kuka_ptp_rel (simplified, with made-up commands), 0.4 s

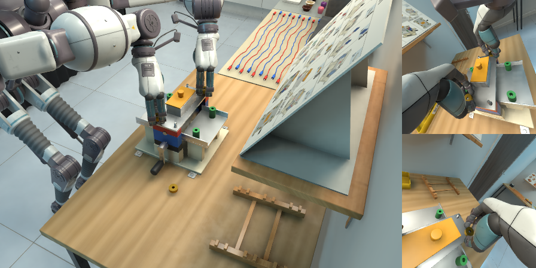R joints 151 32 -105 118 83 -107 136, 667 -93 974, 1 1 -100, 56 -83 0, 19, tips 17 40 152, 34 80 154, 8 80 153. L joints 127 50 -78 109 92 -65 5, 726 92 975, -1 0 -100, -57 82 1, 18, tips 25 -41 152, 35 -77 153, 8 -82 153. Torso joints 285. Base. Camera 1121 -715 1607, -32 65 -68, 89 45 1

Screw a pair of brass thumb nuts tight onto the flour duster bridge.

R: PTP_REL {A1 -0.73, A2 10.42, A3 1.56, A4 7.68, A5 -12.63, A6 18.93, A7 -36.07}
R: GRIP(23.4)
R: SET_thumb({thumb_x -0.8, thumb_y -3.6, thumb_z 0.4})
R: SET_index({index_x 0.4, index_y 3.4, index_z 0.2})
R: SET_middle({middle_x -0.4, middle_y 3.2, middle_z 0.3})
L: PTP_REL {A1 2.39, A2 -1.64, A3 -2.53, A4 7.29, A5 -21.40, A6 -11.04, A7 44.08}
L: GRIP(19.5)
L: SET_thumb({thumb_x -0.7, thumb_y 2.3, thumb_z 0.9})
L: SET_index({index_x 0.0, index_y -3.0, index_z 1.0})
L: SET_middle({middle_x 0.0, middle_y -0.4, middle_z 0.1})
